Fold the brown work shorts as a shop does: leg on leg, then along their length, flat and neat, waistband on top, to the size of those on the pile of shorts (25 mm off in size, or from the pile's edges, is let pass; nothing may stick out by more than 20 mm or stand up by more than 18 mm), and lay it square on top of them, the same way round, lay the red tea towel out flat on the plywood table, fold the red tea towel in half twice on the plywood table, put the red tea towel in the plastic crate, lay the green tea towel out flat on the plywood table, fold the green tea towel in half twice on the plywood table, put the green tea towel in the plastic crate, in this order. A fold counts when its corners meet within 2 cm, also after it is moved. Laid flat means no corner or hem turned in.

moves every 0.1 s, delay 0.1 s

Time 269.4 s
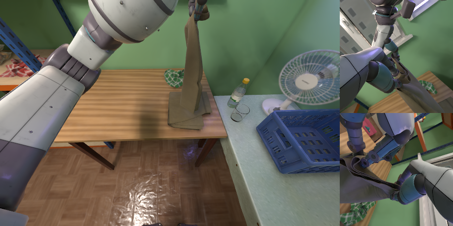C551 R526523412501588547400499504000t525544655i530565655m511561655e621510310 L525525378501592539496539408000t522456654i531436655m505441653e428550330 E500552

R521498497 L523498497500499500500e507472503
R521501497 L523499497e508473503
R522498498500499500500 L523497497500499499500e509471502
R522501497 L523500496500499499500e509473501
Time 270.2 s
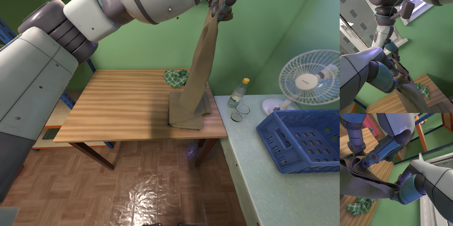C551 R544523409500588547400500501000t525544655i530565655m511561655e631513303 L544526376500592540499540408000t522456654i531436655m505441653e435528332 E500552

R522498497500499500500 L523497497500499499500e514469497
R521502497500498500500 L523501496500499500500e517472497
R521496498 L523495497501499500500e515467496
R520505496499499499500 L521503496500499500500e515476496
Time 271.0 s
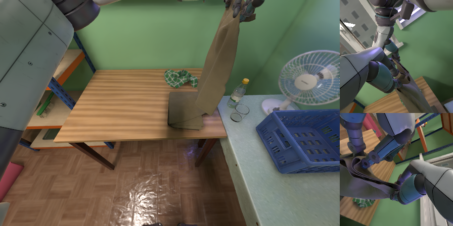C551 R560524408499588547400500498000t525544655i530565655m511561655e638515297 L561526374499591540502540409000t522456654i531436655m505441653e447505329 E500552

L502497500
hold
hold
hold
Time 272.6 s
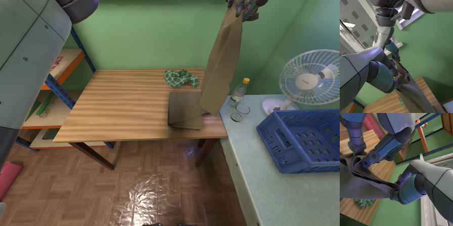C551 R561523407499588547400500498000t525544655i530565655m511561655e638515297 L562525373499591541502541409000t522456654i531436655m505441653e448503328 E500552

hold
hold
hold
hold
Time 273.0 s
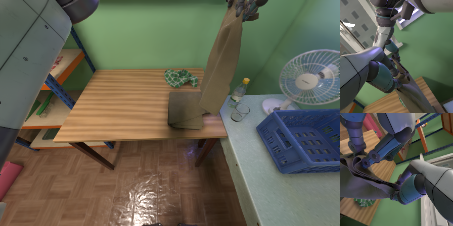C551 R561523407499588547400500498000t525544655i530565655m511561655e638515297 L562525373499591541502541409000t522456654i531436655m505441653e448503328 E500552

hold
hold
hold
hold
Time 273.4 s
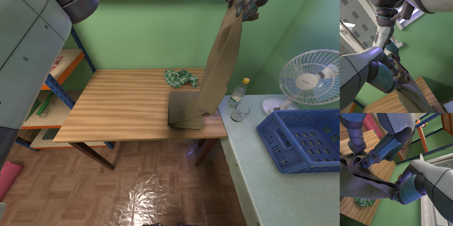C551 R561523407499588547400500498000t525544655i530565655m511561655e638515297 L562525373499591541502541409000t522456654i531436655m505441653e448503328 E500552

hold
hold
hold
hold
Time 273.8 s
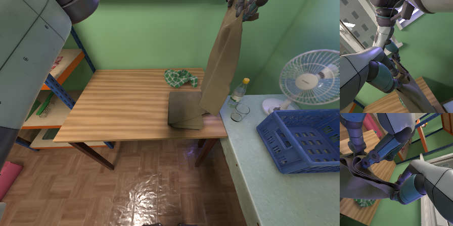C551 R561523407499588547400500498000t525544655i530565655m511561655e638515297 L562525373499591541502541409000t522456654i531436655m505441653e448503328 E500552

hold
hold
hold
hold
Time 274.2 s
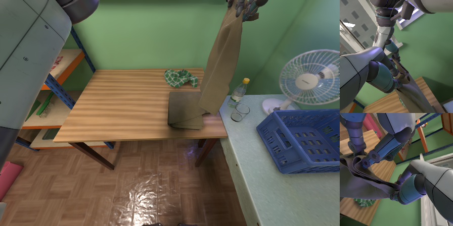C551 R561523407499588547400500498000t525544655i530565655m511561655e638515297 L562525373499591541502541409000t522456654i531436655m505441653e448503328 E500552

hold
hold
hold
hold
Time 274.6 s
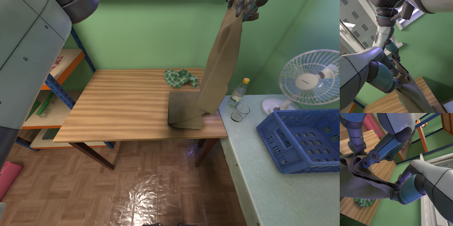C551 R561523407499588547400500498000t525544655i530565655m511561655e638515297 L562525373499591541502541409000t522456654i531436655m505441653e448503328 E500552

hold
hold
hold
hold
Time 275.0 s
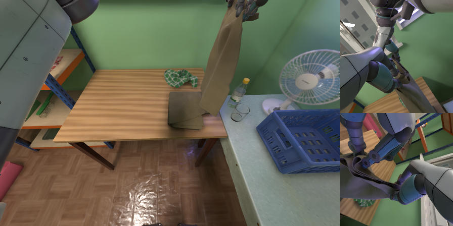C551 R561523407499588547400500498000t525544655i530565655m511561655e638515297 L562525373499591541502541409000t522456654i531436655m505441653e448503328 E500552

hold
hold
hold
hold
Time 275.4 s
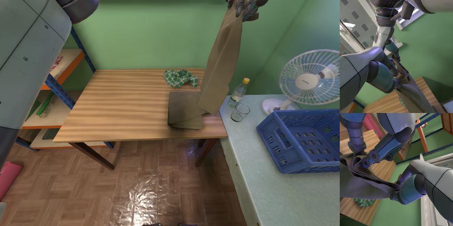C551 R561523407499588547400500498000t525544655i530565655m511561655e638515297 L562525373499591541502541409000t522456654i531436655m505441653e448503328 E500552

hold
hold
hold
hold
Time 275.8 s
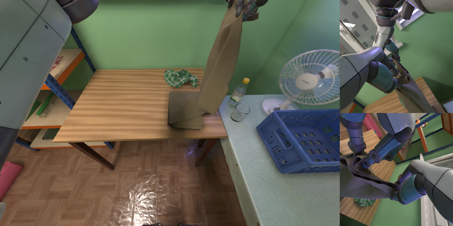C551 R561523407499588547400500498000t525544655i530565655m511561655e638515297 L562525373499591541502541409000t522456654i531436655m505441653e448503328 E500552

hold
hold
hold
hold
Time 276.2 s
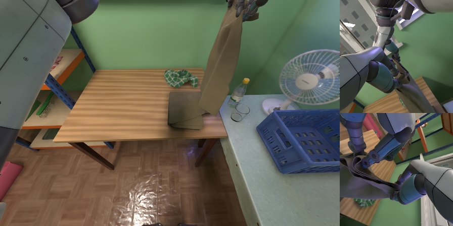C551 R561523407499588547400500498000t525544655i530565655m511561655e638515297 L562525373499591541502541409000t522456654i531436655m505441653e448503328 E500552

hold
R501499499 L501501500
R502498499 L502502500
R503497499 L503504499
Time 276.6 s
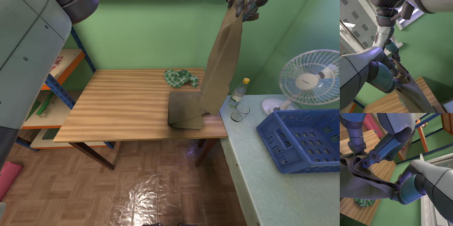C551 R561523407499588547400500498000t525544655i530565655m511561655e638515297 L562525373499591541502541409000t522456654i531436655m505441653e448503328 E500552

R504496498 L504504499
R504495498 L504505499
R503495498 L504504499
R502497499 L503504499
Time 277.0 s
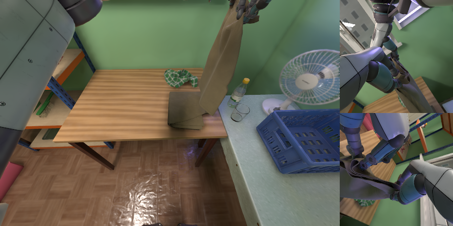C551 R563522407499588547400500497000t525544655i530565655m511561655e639515296 L564527373499591541502541409000t522456654i531436655m505441653e449504329 E500552

R502498499
L500501499
L500500499
hold
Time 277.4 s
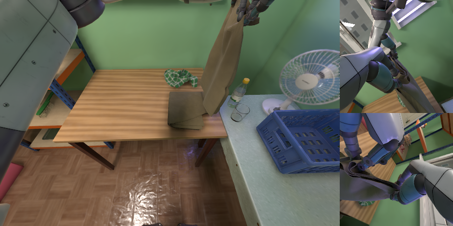C551 R564521406499588547400500498000t525544655i530565655m511561655e639515296 L564528373499591541502541409000t522456654i531436655m505441653e450505329 E500552

hold
hold
hold
hold
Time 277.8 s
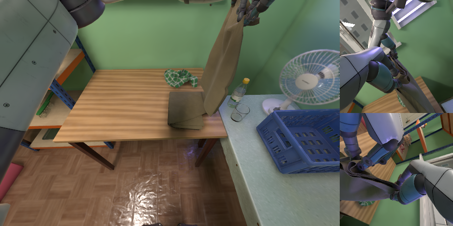C551 R564521406499588547400500498000t525544655i530565655m511561655e639515296 L565528373499591541502541409000t522456654i531436655m505441653e450505329 E500552

hold
hold
hold
hold
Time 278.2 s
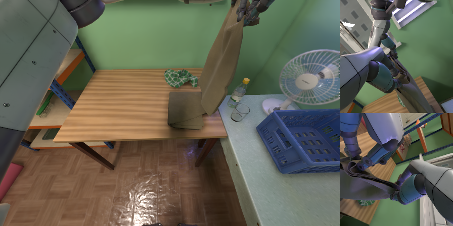C551 R564521406499588547400500498000t525544655i530565655m511561655e639515296 L565528373499591541502541409000t522456654i531436655m505441653e450505329 E500552

hold
hold
hold
hold
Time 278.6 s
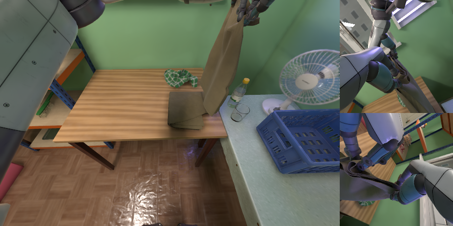C551 R564521406499588547400500498000t525544655i530565655m511561655e639515296 L565528373499591541502541409000t522456654i531436655m505441653e450505329 E500552

hold
hold
hold
hold
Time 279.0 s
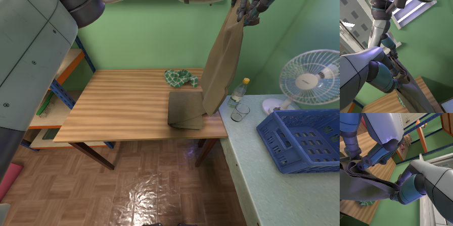C551 R564521406499588547400500498000t525544655i530565655m511561655e639515296 L565528373499591541502541409000t522456654i531436655m505441653e450505329 E500552

hold
hold
hold
hold
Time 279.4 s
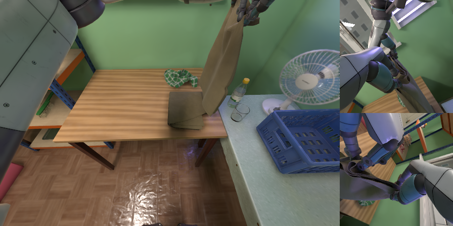C551 R564521406499588547400500498000t525544655i530565655m511561655e639515296 L565528373499591541502541409000t522456654i531436655m505441653e450505329 E500552

hold
hold
hold
hold
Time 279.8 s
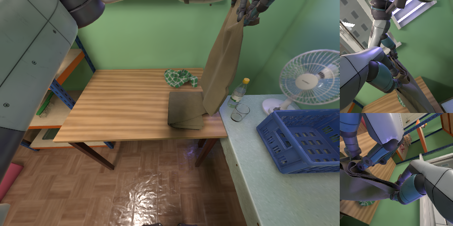C551 R564521406499588547400500498000t525544655i530565655m511561655e639515296 L565528373499591541502541409000t522456654i531436655m505441653e450505329 E500552

R504499496 L503500496
R507500492 L507500492
R511500487 L512500487e510494498
R513501485 L514500484500500500500e513485495
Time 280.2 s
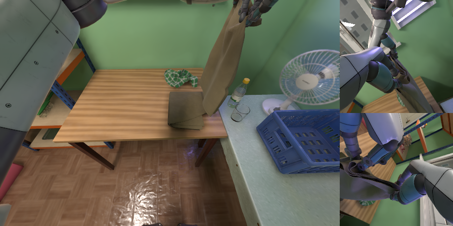C551 R566521404499588547400500498000t525544655i530565655m511561655e640515294 L566529371499591541502541409000t522456654i531436655m505441653e452505329 E500552

R513501484 L513501483e510481494
R511502485 L510501485e508485495
R507501488 L507502488e507492497
R505504490 L505504490e507499499
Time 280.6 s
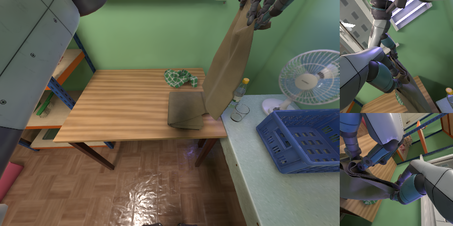C551 R570522399499588547400500498000t525544655i530565655m511561655e645517290 L571529365499591541502541409000t522456654i531436655m505441653e456499327 E500552

R503504493 L504504492e504495498
R502503494 L502503494e501491497
R499506495 L499506495e499491497
R496507496500500499500 L496508496e495493498
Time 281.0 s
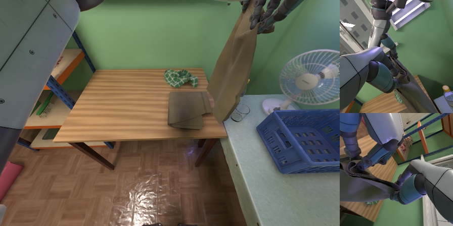C551 R571523395499588547400500498000t525544655i530565655m511561655e648518286 L572531362499591541502541409000t522456654i531436655m505441653e458497326 E500552

R494511498 L493511498e494496499
R492513499 L491513499
R490515500 L491515499
R490514500 L491514500
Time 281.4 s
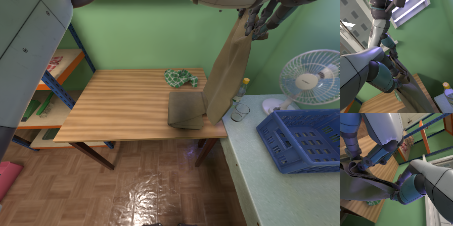C551 R569528395500588547400501498000t525544655i530565655m511561655e649519286 L570536361499591541502541409000t522456654i531436655m505441653e455496326 E500552

R490513500 L490513500
R490512500 L490513500
R490511501e500501500 L490512500
R490511501 L490511501
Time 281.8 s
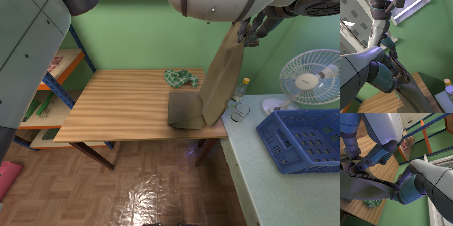C551 R565534395500588547400501498000t525544655i530565655m511561655e648522286 L566541361499591541502541409000t522456654i531436655m505441653e452499327 E500552

R490510501 L489509501
R489511501 L489509501e491504501
R489510502 L489509501e488503501
R488510502 L489509502e489504501
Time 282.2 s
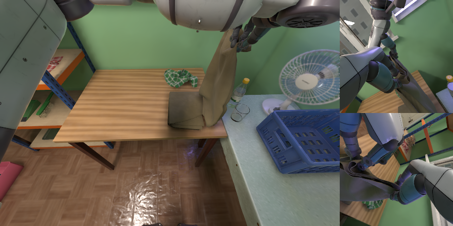C551 R561538395500588547400501498000t525544655i530565655m511561655e648522287 L562545362499591541502541409000t522456654i531436655m505441653e447501328 E500552

R488509502 L488509502e488504501
R488510501 L488510501e489505501
R488508502 L488508502e489502500
R488509501 L488508502
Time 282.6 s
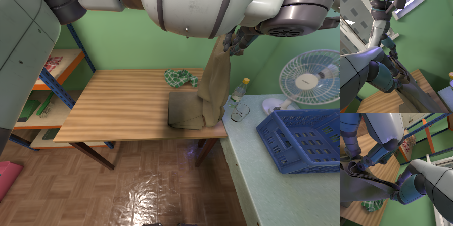C551 R556542396500588547400501498000t525544655i530565655m511561655e646523289 L557549363499591541502541409000t522456654i531436655m505441653e443503328 E500552

R488508501 L489507501
R488509501 L489508501
R489509502 L488508502
R489510503 L488508502
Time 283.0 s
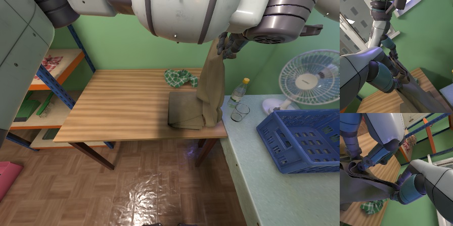C551 R551546397500588547400501498000t525544655i530565655m511561655e645524291 L552553363499591541502541409000t522456654i531436655m505441653e438505328 E500552

R489509503 L488508502
R488509502 L488507503
R488508502e496500505 L488507503e489503500
R488509503e496500505 L489507502e489502500
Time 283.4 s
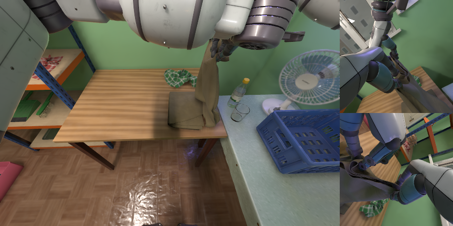C551 R546550398500588547400501498000t525544655i530565655m511561655e643526294 L547556364499591540502541409000t522456654i531436655m505441653e433507328 E500552

R488508503e495500505 L489507503e490502498
R489509503 L488507504e489504499
R489508504 L488507504e487504499
R489508504 L488506503e488502500
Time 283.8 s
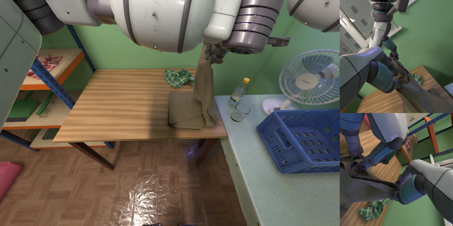C551 R542553399500588547400501498000t525544655i530565655m511561655e641526296 L543559366499591541502541409000t522456654i531436655m505441653e429508328 E500552

R488508503 L489506503
R490507503 L490505503
R493506503 L492505502
R495503502 L495502502
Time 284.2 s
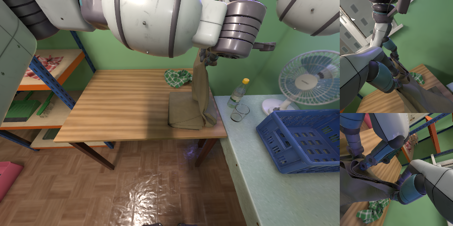C551 R538557401500588547400501498000t525544655i530565655m511561655e638527299 L538562367499591541502541409000t522456654i531436655m505441653e424510328 E500552

L498501501
R499500500
hold
hold
hold
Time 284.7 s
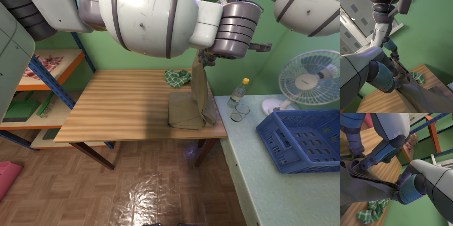C551 R536558401500588547400501498000t525544655i530565655m511561655e638527299 L537562368499591540502540409000t522456654i531436655m505441653e423511328 E500552

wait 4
R493498500 L494499500
R486496500500500501500 L487498500
R478495500e495499504 L478497501e478498494
R474494501e487495512 L472496501500500499500e473498493
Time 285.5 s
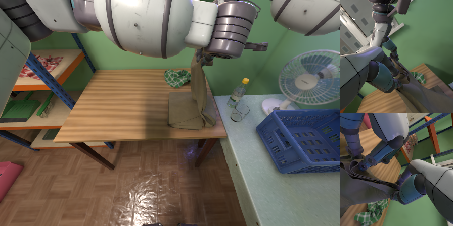C551 R533557401499588547400500498000t525544655i530565655m511561655e636527301 L534562368499591541502541409000t522456654i531436655m505441653e420511327 E500552

R471494501e484494514 L470496501e470497490
R470496501e483494514 L470498500e471500489
R471497501 L471497501e472498489
R471499501 L472499501
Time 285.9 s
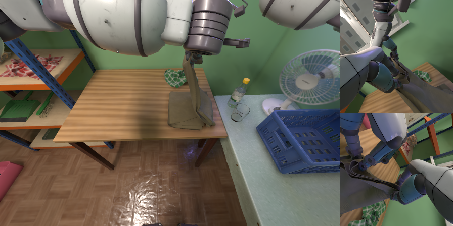C551 R522554401499588547400500498000t525544655i530565655m511561655e631525305 L522560368500591541503541409000t522456654i531436655m505441653e409510323 E500552

R471500501 L471500501
R471499501 L471500501
R473499501 L473500501e474499487
R476499501 L476499501
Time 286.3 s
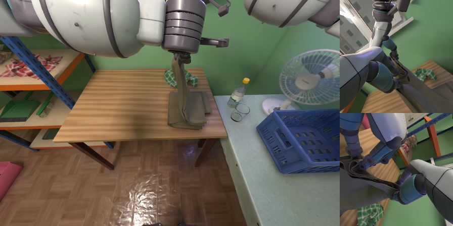C551 R510554402499588547400500498000t525544655i530565655m511561655e623523311 L511560368500591541502541409000t522456654i531436655m505441653e397511318 E500552

R482500501501500501500e489497507 L481499500
R487500500e493496504 L487499500
R494500500 L494500500
R498500500 L498500500
